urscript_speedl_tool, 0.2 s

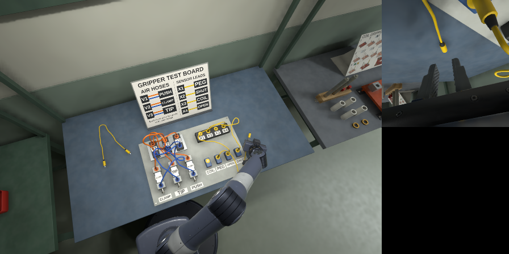R 379 1004 342, 18 73 66, -96 -1 28, 25. Base. Camera 1086, 3 92 39, 100 -3 0

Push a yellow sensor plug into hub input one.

speedl(in_tool([-0.010, -0.005, 0.128, 0.04, 0.00, 0.03]), a=5)
rq_move(198)
set_base([0.000, 0.000, 0.00])
